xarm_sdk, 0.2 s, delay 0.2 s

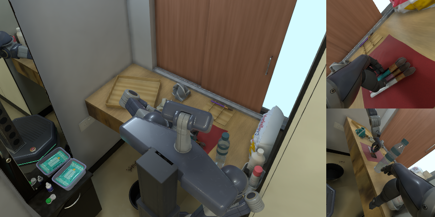R 248 -151 902, 18 25 -95, 54 78 31, 96, tips 15 -12 123, 21 106 124, 4 106 125, -13 107 122, -28 104 102. L 413 228 824, 7 2 -100, -100 4 -7, 23, tips 15 -27 124, 21 -64 126, 4 -66 126, -13 -65 121, -27 -67 110. Base. Camera -515 -427 2235, 50 49 -72, 69 -73 -1
right.set_servo_cartesian([248.0, -150.9, 902.3, 162.0, 0.0, 145.1])
right.set_gripper_position(850)
right.move_thumb(14.9, -12.0, 123.1)
right.move_index(21.1, 105.6, 124.2)
right.move_middle(4.0, 106.3, 125.3)
right.move_ring(-12.5, 106.7, 121.6)
right.move_little(-28.1, 104.4, 102.2)
left.set_servo_cartesian([412.8, 228.5, 824.1, -176.3, 1.2, -92.2])
left.set_gripper_position(207)
left.move_thumb(15.3, -26.7, 123.8)
left.move_index(21.2, -64.4, 125.8)
left.move_middle(4.3, -65.9, 125.7)
left.move_ring(-12.6, -65.1, 121.4)
left.move_little(-27.5, -67.5, 109.6)
base.move(0.0, 0.0, 0.0)

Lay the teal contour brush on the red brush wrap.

right.set_servo_cartesian([247.8, -150.8, 902.3, 162.0, 0.0, 145.1])
left.set_servo_cartesian([412.9, 228.1, 829.4, -176.3, 1.3, -92.1])
left.set_gripper_position(196)
left.move_thumb(14.3, -27.6, 124.7)
left.move_index(21.2, -64.3, 125.9)
left.move_middle(4.3, -65.2, 125.8)
left.move_ring(-12.6, -65.2, 121.4)
left.move_little(-27.2, -67.6, 109.6)
base.move(0.1, 0.0, 0.0)
